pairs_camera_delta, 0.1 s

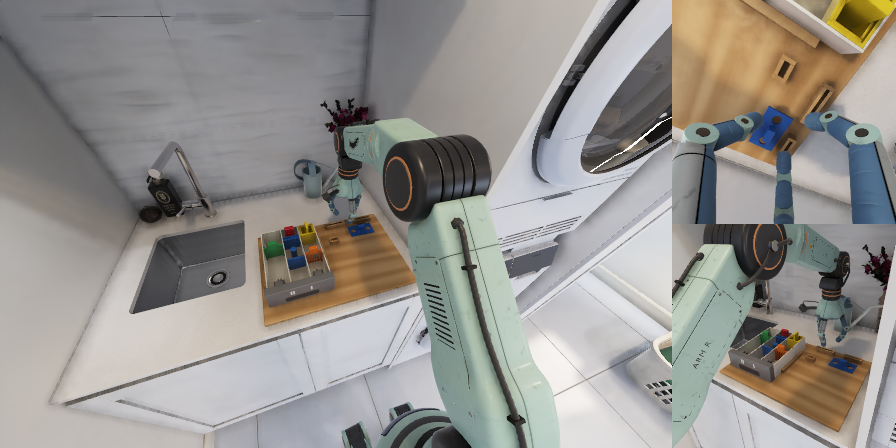R 36 -36 761, 0 73 68, -27 -66 70, 51, tips 0 -34 147, 28 17 146, -29 17 147. Base. Head -18 43. Camera 609, 0 -73 -69

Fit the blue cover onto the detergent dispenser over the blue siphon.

position x=+41 y=+1 z=+26 rotation rx=+0.5 ry=+0.4 rz=+0.3 thumb thumb_x=+0 thumb_y=+0 thumb_z=+0 index index_x=+0 index_y=+1 index_z=+0 middle middle_x=+0 middle_y=+0 middle_z=+0 | head pan=+0.1 tilt=+0.0
